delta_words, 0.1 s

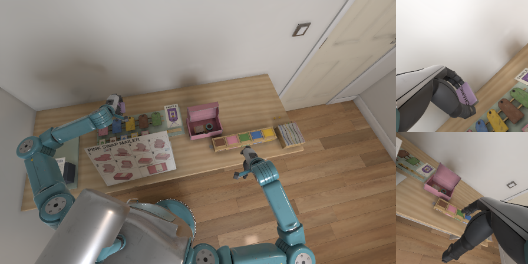R 227 809 211, -1 99 -11, 7 11 99, 96, tips 15 -13 123, 21 101 126, 4 106 125. L -385 827 511, -4 96 26, 13 26 -96, 55, tips 15 -11 124, 21 -81 125, 4 -81 125. Base. Camera 1151, 2 91 41, 100 -2 0

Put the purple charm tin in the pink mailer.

R right 0t500500500i500505498m500500500 L right 52 down 2 near 23 cw 6 close 15t501484498i500511499m500506499 B500500500
